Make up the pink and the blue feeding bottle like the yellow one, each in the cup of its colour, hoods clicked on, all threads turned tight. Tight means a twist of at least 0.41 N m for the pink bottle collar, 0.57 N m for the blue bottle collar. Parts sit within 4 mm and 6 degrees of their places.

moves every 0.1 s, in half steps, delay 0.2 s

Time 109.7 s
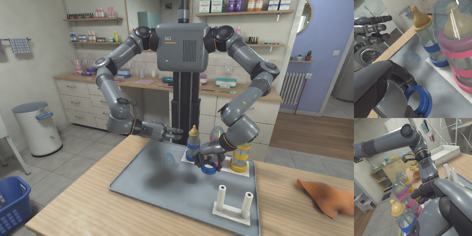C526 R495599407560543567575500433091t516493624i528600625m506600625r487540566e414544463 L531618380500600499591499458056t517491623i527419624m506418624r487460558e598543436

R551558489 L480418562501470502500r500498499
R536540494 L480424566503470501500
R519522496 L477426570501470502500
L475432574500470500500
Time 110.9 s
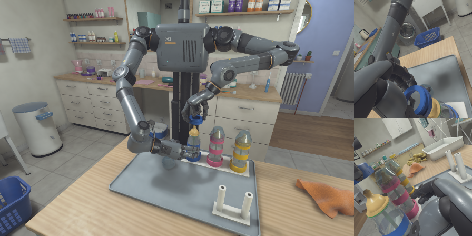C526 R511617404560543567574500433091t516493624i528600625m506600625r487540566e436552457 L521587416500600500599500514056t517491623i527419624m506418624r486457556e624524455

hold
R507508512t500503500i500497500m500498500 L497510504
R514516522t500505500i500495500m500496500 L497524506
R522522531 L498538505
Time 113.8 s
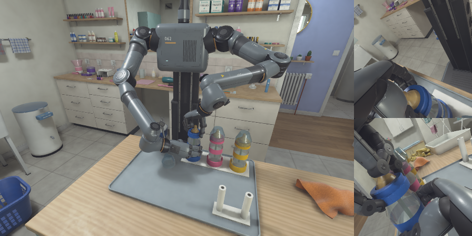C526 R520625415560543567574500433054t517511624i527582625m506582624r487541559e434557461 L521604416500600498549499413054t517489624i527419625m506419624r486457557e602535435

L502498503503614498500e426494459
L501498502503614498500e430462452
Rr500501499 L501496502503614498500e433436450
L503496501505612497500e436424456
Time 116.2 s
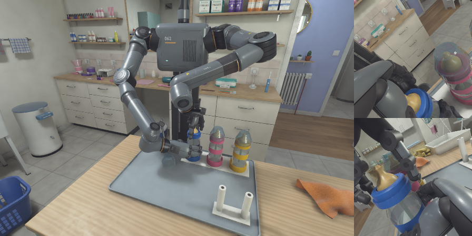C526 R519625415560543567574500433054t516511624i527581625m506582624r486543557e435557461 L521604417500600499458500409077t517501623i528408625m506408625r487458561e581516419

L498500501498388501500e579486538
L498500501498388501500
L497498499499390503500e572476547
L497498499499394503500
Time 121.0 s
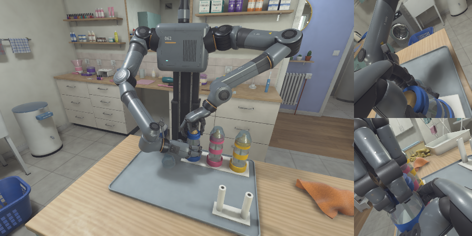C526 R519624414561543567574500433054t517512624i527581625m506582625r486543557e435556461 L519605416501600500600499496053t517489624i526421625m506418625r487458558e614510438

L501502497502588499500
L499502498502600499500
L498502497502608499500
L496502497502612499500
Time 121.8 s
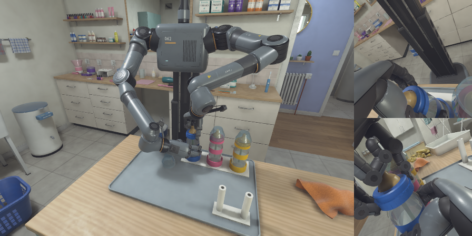C526 R519624415561543566574499433054t516511624i527581625m506582625r486543557e434557461 L520605416499600500510500400053t517488624i526421625m506418625r486458556e590519423

L496500497499614498500e424484474
L496500497499614498500
L496498500500614500500e447486487
L497498499500612500500
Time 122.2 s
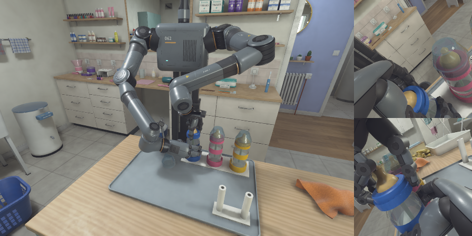C526 R519625415561543567574499433054t516511624i527580625m506582625r486543557e435557461 L520606415500600500434500425053t517488624i526421625m506418625r486458556e576518418

Rt506545487i498477496m500477494 L497498499500614500500
L498498501499594498500e481478495
L498498501499554498500
hold
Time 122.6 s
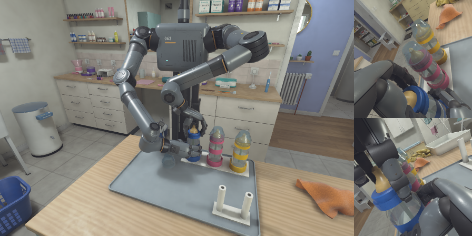C526 R519625415561543567574499433054t516511624i527581625m506582625r486543557e435557461 L520606415500600500401500485053t517488624i526421625m506418625r486458556e571515417

hold
hold
L499498503t501472495i499513498m500515497
L499496503t500495500i500502500m500503500
Lt500501500i500499500m500499500
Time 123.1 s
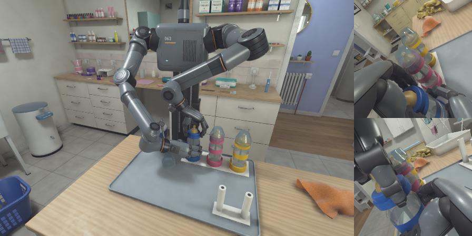C526 R520625415561543567574499433054t517511624i527581625m506582625r486543557e435557461 L520606415500600500400500500053t517489624i526421625m506417625r486458556e570513416

L498494501500494500500t500501500i500499500m500499500
L498496501500458500500t500501500i500498500m500498500
L501498502500418500500t500501500i500498500m500498500
L501500502500398500500t500507499i501493500m500493500r500501503
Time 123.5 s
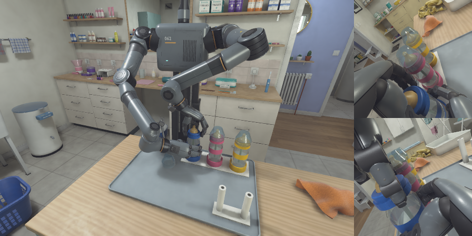C526 R519625415561544567574499433054t516511624i527581625m506582625r486543557e435557461 L519605415500600500401500488058t517492624i527418625m506415625r486458556e570514416

L500500500500396500500t500511499i501487500m500488500r500502506e526512506
L500500500500396500500m500491499r500503507
L499500503498396501500t500504500i500495499m500497499r500501506
L501502502498398501500t500499501i500501500m500502500r500500505e557506516
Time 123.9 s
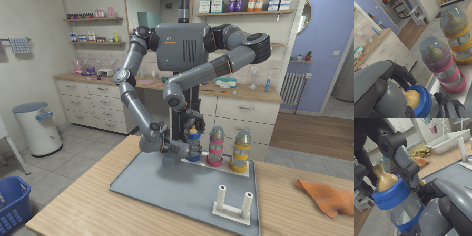C526 R519625415560543567574500433054t517511624i527581625m506582625r486543557e435557461 L519605415500600500437500423079t517501623i528407625m506405625r487460562e576517418

L500502500500398500500t500497501
L500500500501396502500m500502500e568492524
L498500501499396503500
L500500500498398501500
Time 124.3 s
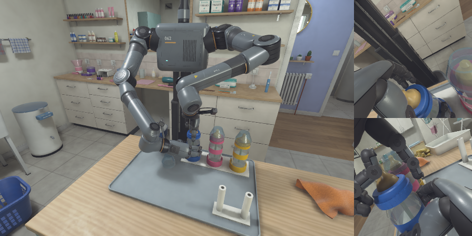C526 R519625415560543567574500433054t517511624i527581625m506582625r486543557e435557461 L519605416501600500509500400076t517500624i528407625m506407625r487460566e588518422

L501502502498396501500e573480539
L500500500498398501500
L499500498498400501500
L498500501498412501500
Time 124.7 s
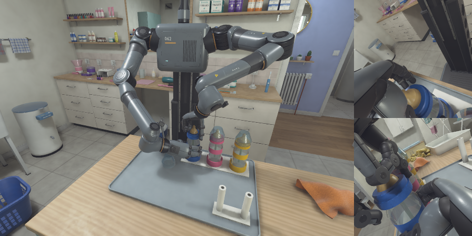C526 R519625415560543567574500433054t517511624i527581625m506582625r486543557e435557461 L519605415501600500575499434075t517499624i528407625m506408624r487460566e603514430

L499500503497428504500e535472529
L498500501497436502500
L497500502498440501500e533512534
L497500506499440503500
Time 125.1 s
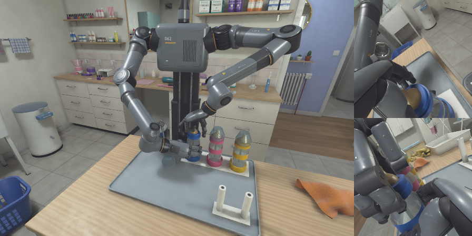C526 R519625415560543567574500433054t517511624i527581625m506582625r486543557e435557461 L519605415501600500599499487075t517499624i528407625m506408624r487460566e612509436

L498500505499442503500
L499500503498438501500
L498500501497424499500
L498500501497410499500
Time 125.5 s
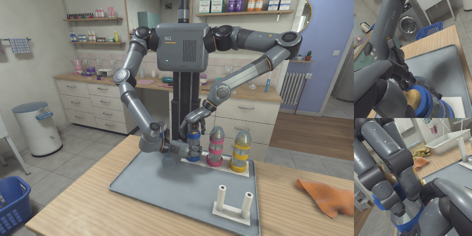C526 R519625415560544567574500433054t517511624i527581625m506582625r486543557e435557461 L519605415501600501595499531075t517499624i528407625m506408624r487460566e619519445

L497500499497400502500
L497498499497396502500
L499498498497396499500
L500498500497396499500e436604509
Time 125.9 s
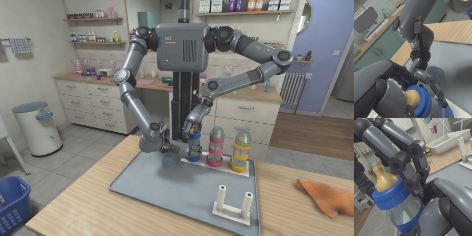C526 R519625415560544567574500433054t517511624i527581625m506582625r486543557e435557461 L519605415500600501552500585075t517499624i528407625m506408624r487460566e619538455

L500500500499396498500
L498498501498404497500
L499498503498430497500
L499500503499456498500e452534500
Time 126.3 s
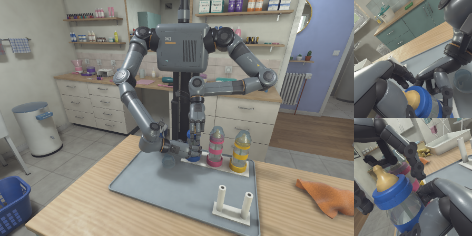C526 R519625415560543567574500433054t517511624i527581625m506582625r486543557e435557461 L519605414499600500480500598075t517499624i528407625m506408624r487460566e604559457

L499500503499468498500
L498500501499470498500
L498500501500472500500
L491496500500474500500e453544538
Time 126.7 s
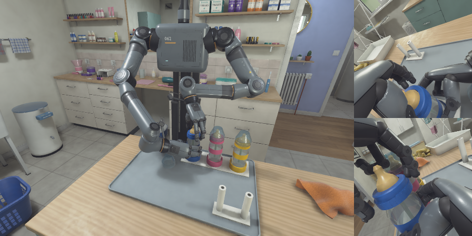C526 R519625415560543567574500433054t517511624i527581625m506582625r486543557e435557461 L519605415500600500452500588075t517499624i528407625m506408624r487460566e595566458

L496496500500476500500e427572594
L504500503501484497500e444556584
hold
hold
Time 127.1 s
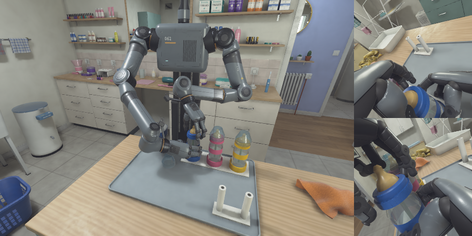C526 R519625415560543567574500433054t517511624i527581625m506582625r486543557e435557461 L519605415500600500438500578075t517499624i528408625m506408624r487460566e584577471

L502502499500500500500
L500502500t500498500i500503500m500504500
L498504501t500497500i500504500m500505500
L497506499t500497500m500505500
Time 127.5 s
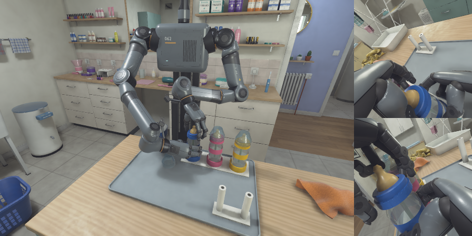C526 R519625415560543567574500433054t517511624i527581625m506582625r486543557e435557461 L519605415500600500438500578074t517499624i528408625m506408624r487460566e583577472

Lt500497500i500504500m500505500
Lt500497500i500504500m500505500
Lt500497500i500504500m500505500
Lt500497500i500504500m500505500
Lt500497500i500504500m500499500
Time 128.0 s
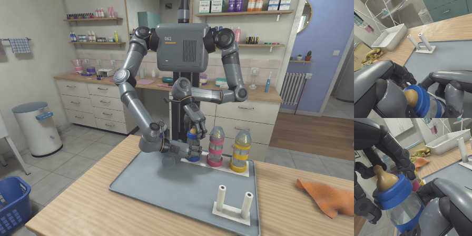C526 R519625415560543567574500433054t517511624i527581625m506582625r486543557e435557461 L519606414500600500438500578064t517495624i527414625m506415624r487460566e583577472

L500500500500514500500t500496500i500504500
L500500500500554500500i500504500
L500500500500592500500t500501500i500505500
L501500502501608502500t500491499m500505499e621426482
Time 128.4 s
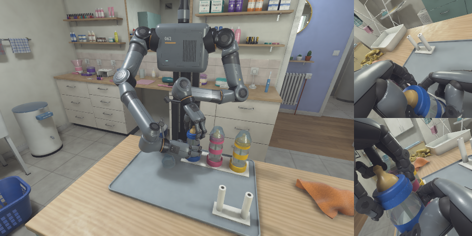C526 R519625415561543567574500433054t517511624i527581625m506582625r486543557e435557461 L519606414500600500445500583059t517492624i527418625m506415625r487460566e589575471

L501502502501612502500t501473496i499512498m500514497r500500497
L501502502501612502500t502457490i499519496m500521495
L500500500502612499500t502457488i498521495m500520495r500500497e587388467
L500500500500612500500t502455487i498524495m500522495r500500497
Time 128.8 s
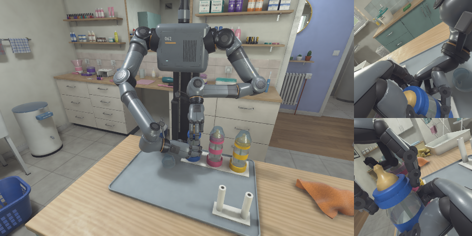C526 R520625415561544567574500433054t518511624i527581625m506582625r486543557e435557461 L519606415500600500520500598054t518490624i526421625m506418624r487460565e612558467

L502500499501610502500r500500497
L503502498503602501500
L503502496503592501500m500522494r500500497
L503502494501586502500
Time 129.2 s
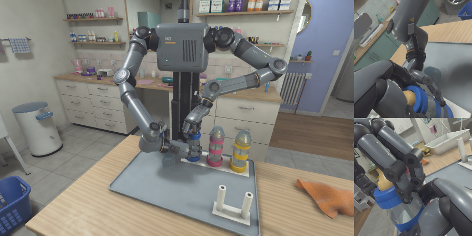C526 R519625414561544567574500433054t518511624i527581625m506582625r486543557e435557461 L518606415501600500585499553052t518489624i526422625m506418624r487460561e621535456

L503502494501580502500
L503502494500580500500r500499498
L503504496502588499500
L501504497502596499500
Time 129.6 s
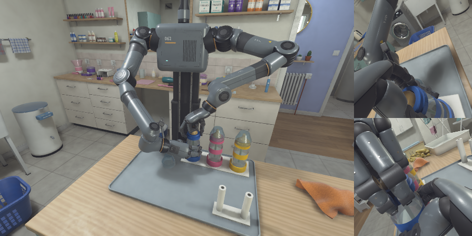C526 R519624414561544566574500433054t518511624i527581625m506582625r486543557e435557461 L519606415501600500600499501052t518489624i526422625m506418624r487460559e618523445

L500502496502604499500r500499499
L498502497502610499500
L498502497502614499500
L498502497502612499500
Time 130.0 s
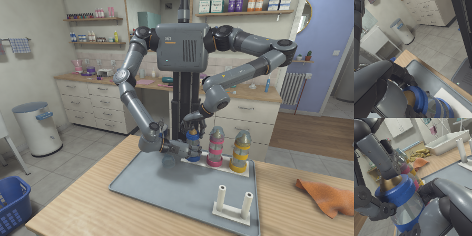C526 R519624414561544566574500433054t517511624i527581625m506582625r486543557e434557461 L519606416500600499571500430052t518489624i526422625m506418624r487458557e604525432

L496502497501600497500e422508459
L497502499499578498500
L497502499499566498500
L497500499499564498500
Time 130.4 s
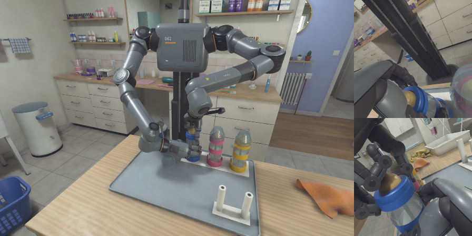C526 R519624415561543566574499433054t516511624i527580625m506582625r486543557e434557461 L519606416500600501504501400053t518489624i526422625m506419624r487458557e590527424

L496500497498564501500
L495500498498562501500e463496487
L496500500500562500500
L496500500500562500500
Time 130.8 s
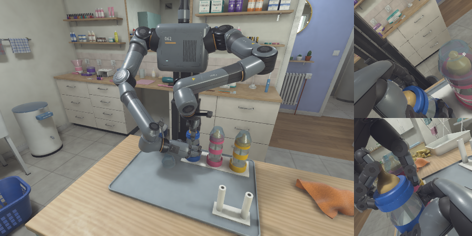C526 R519624415561543566574499433054t516511624i527580625m506582625r486543557e434557461 L520607415500600501460500408052t518489624i526422625m506418624r487458557e582527422

L496500500498562501500
L496498500498564501500e473480488
L496498500500564500500e468464484
L496498500500562500500
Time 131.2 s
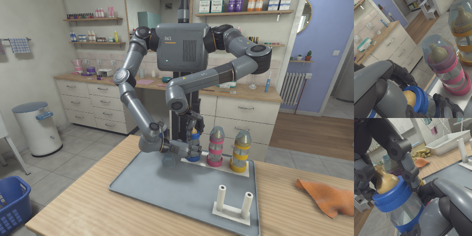C526 R519625415561543566574499433054t516511624i527580625m506582625r486543557e434557461 L520607415500600500424500435052t518489624i526422625m506418624r487458557e576525420

L497498502500562500500e479472491
L497498502500564500500e478460489
L498498501500548500500
Rt502545486i499478495m500479495 Lt495456486r500499499
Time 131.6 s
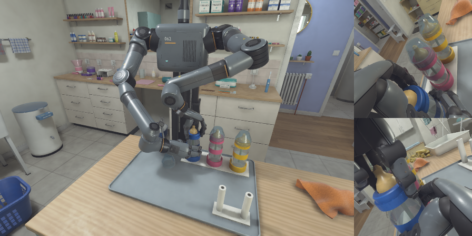C526 R519625415561543566573499432054t519510624i527580625m506581624r486543557e434557462 L520607415500600500404500474052t523489624i526421625m506419624r487458557e572518417

hold
Lt492456486
Rt500541490i499481497m500482497 Lt496459488i499522495m500519495
Rt499520498i500492499m500492499 Lt495481498i499510499m500509499
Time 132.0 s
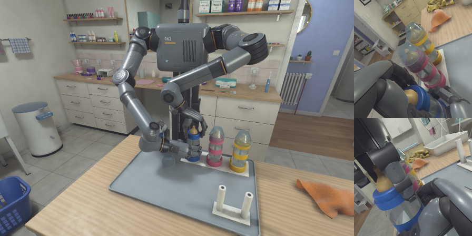C526 R519625415562544565573499431054t520510624i526579624m506580623r486543557e433557462 L520607415500600501401500487052t525488624i526421625m506420624r486457556e571517417

R498498501t500501500i500501500m500500501 L499496503t501500500i500499500m500501500
R497498499t500499500i500501500m500501500 Lt500501500m500499500
R496496497t500499500i500502500m500502500 L500496500t500501500i500498500m500498500
R491492492t500499500i500502500m500502500 L499482498498488501500t499501500i500498500m500497500
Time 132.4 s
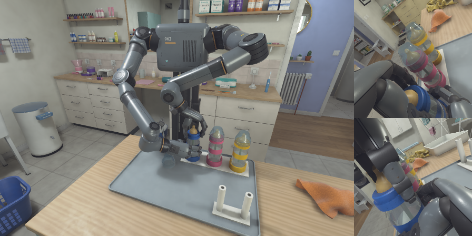C526 R519625414561544566573499432057t519507624i527581624m506581624r486543557e434557461 L520607415500600501401500488056t526491624i527419625m506419624r486457556e571517417

R482486480t500497499i500504500m500503500 L500466500498466501500t500502500i500496500m500496500e509482500
R471480468t499492499i501509500m500509500r500498504 L500448500500446500500t496508499i501491500m500491500r500502504
R463474459t498490499i501514500m500514500r500499505 L499434498500432500500t494508499i501491500m500490500r500501505
R466468464490502510500t498488500i502516500m500518500r500499505 L511436487500426500500t493505500m500494501r500500506
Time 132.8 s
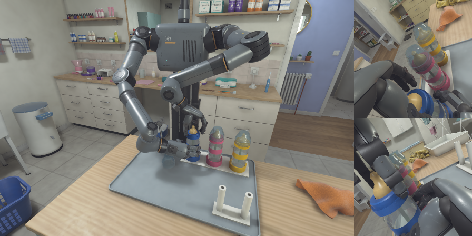C526 R516622411561543567574500433065t519504623i527586624m506585624r487542557e435555460 L519600415500600500406500466063t525494624i527415625m506414624r486457557e573514417

R477462479475506525500r500499506 L528444468500424500500t495500500m500499500r500501506
R477462492464508534500i500504500m500506500r500499505 L542460453502420499500r500501505e551476513
R469468499462508538500m500500501r500499504 L550472442502414499500r500501504e554478515
R464480502461508540500m500499500e430398486 L554480437500414500500r500501502e555486520
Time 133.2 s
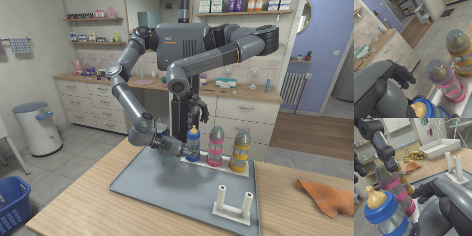C526 R509615405554562556572500430093t517492623i529601624m506603624r487540565e421546459 L524588409500600500438500421073t518498623i528409625m506408624r487459564e583509419

R463494503461508540500m500499500r500500501 L557486434500416500500e553494521
R470500503468506532500e481390474 L548492443500430500500e540494519
R478502506478504522500e497422479 L535496460500450500500
R486504508486502515500e489484504 L524496473498466501500t499500500
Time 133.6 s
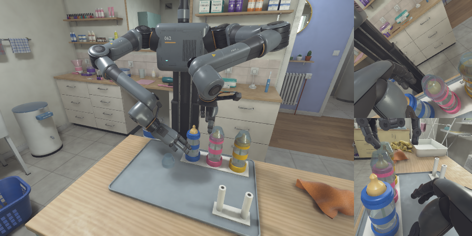C526 R501614404536587533567500426093t517492623i529601625m506601624r487540566e411523455 L535585396500600500494500400072t517498623i528409625m506409624r487460566e593506423

R487504505489502513500e475532528 L518496479498470501500
R485508506487504514500e472550536 L516496480499470498500
R486506503486504515500e477548536 L518496479499470498500
R484510504481504522500e481558543 L532496463500454500500
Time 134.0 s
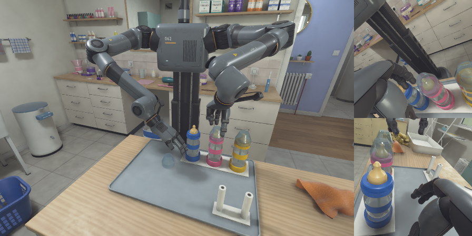C526 R497615405526594523566500425093t517492623i529601625m506601624r487540567e407525458 L540584390500600500519500402072t517498623i528409625m506409624r487460566e597506425

R477518504474506531500 L549498445500430500500
R477518504472506532500 L559496434498416501500
R482514505476504527500 L559496434498412501500
R490508503486502517500 L558496433498412501500e532492524
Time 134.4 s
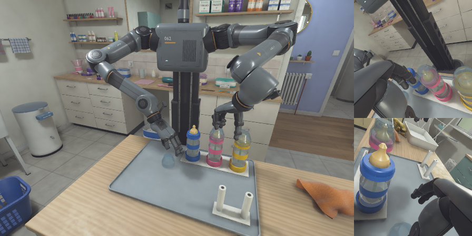C526 R493618405510599509563501422093t517492623i529601625m506601624r487540567e404534465 L547583381501600500555500416072t517498623i528409625m506409624r487460566e600506427

R497502502494502506500 L556498432498414501500e526488522
L554498433497416499500e526490522
R497500499500500500500 L552498438497420499500e525492520
L544498448498432501500e519492517
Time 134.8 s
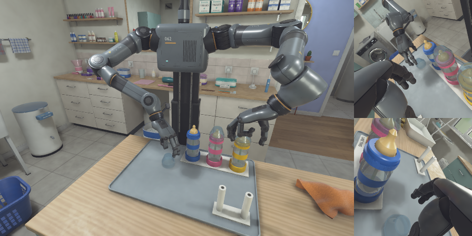C526 R491619405500600500561500421093t517492623i529601625m506601624r487540567e404540470 L561583365500600500597500474072t517498623i528409625m506409624r487460566e608504433

L534500463498448501500
L518500479499470498500
R500502500 L507500492
hold
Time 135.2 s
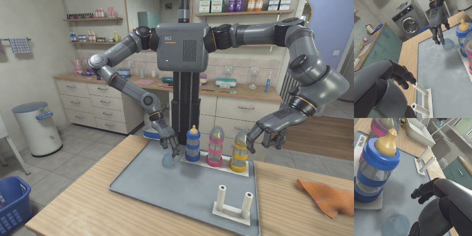C526 R490619405500600500561500421093t517492623i529601625m506601624r487540567e404539469 L568582356500600500599500512072t517498623i528409625m506409624r487460566e611503436

hold
R500514500t500502500i500499500m500498500
R500532500t500507500i499495500m500495500
R500548500m500495500
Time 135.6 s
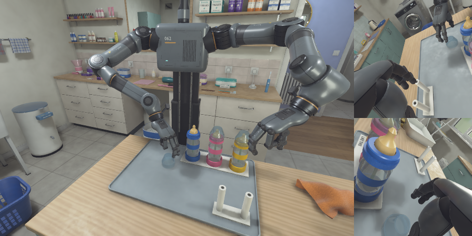C526 R490620405500600500561500421092t517492623i528600625m506601624r487540567e404540469 L569582356501600500599499514072t517498623i528409625m506409624r487460566e611503436

R500554500t500506500i500495500m500495500
R500554500t500506500i500495500m500495500
R500544500t500506500i500495500m500495500
R500532500t499506500i500495500m500495500
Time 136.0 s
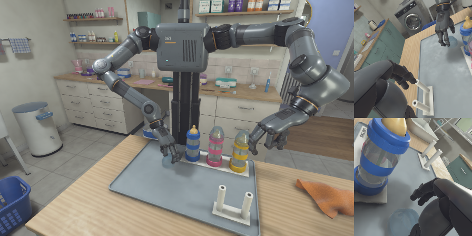C526 R490630405500600501561500421079t517500623i528595625m506596624r487540567e407545470 L569582356501600500599499514072t517498623i528409625m506409624r487460566e611503436

R500518500t499506500i500495500m500495500
R500508500t500505500i500495500m500495500
Rt500505500i500495500m500495500
Rt500505500i500495500m500495500
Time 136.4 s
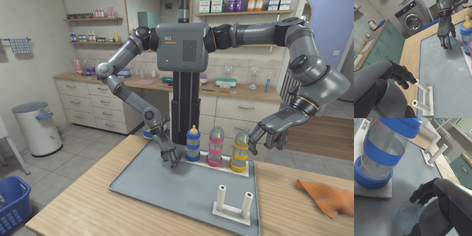C526 R490636405500600500561500421064t517507623i527588625m506589624r487540567e410550472 L569582356501600500599499514072t517498623i528409625m506409624r487460566e611503436

Rt500505500i500495500m500495500
Rt500499500i500499500m500500501
Rt500502500m500499500r500500499 L500500500
Rr500500498
Rt501504500i500499500r500500497
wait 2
